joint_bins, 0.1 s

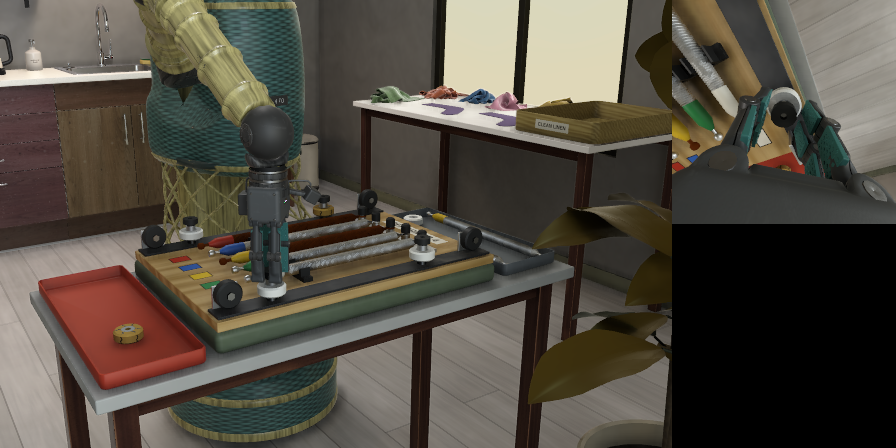R joints 120 30 14 68 -33 -56 -42, 892 -495 123, -1 0 -100, 67 -74 -1, 42. Torso joints 582. Base. Camera 1875 -1136 556, -75 60 -29, 62 78 -1

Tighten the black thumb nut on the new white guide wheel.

127 132 135 128 120 125 91 97 128 128 128 128
